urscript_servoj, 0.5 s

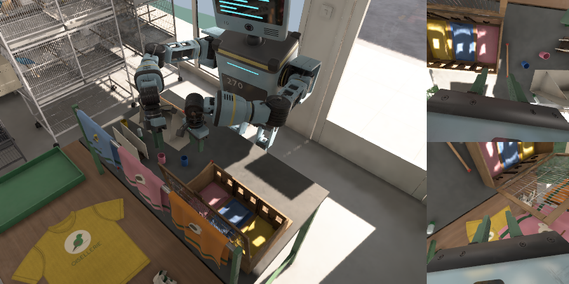R joints 115 22 -99 69 105 -60 -116, 636 -67 334, 32 39 -86, 24 85 47, 34. L joints 112 11 -88 65 98 -98 39, 547 57 338, 0 0 -100, -27 -96 0, 43. Torso joints 498. Base. Camera 1206 614 1242, -57 -41 -72, -59 81 0
servoj([2.0068, 0.3827, -1.7357, 1.2013, 1.8358, -1.0415, -2.0188]) # right
rq_move(177) # right
servoj([1.9618, 0.1947, -1.5344, 1.1365, 1.7033, -1.7098, 0.6819]) # left
rq_move(156) # left
set_torso([0.498])
set_base([0.000, 0.000, 0.0000])

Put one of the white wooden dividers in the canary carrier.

servoj([2.0083, 0.3837, -1.7362, 1.2049, 1.8348, -1.0412, -2.0159]) # right
servoj([1.9623, 0.1969, -1.5339, 1.1414, 1.7035, -1.7096, 0.6845]) # left
set_base([-0.002, -0.087, -0.0451])
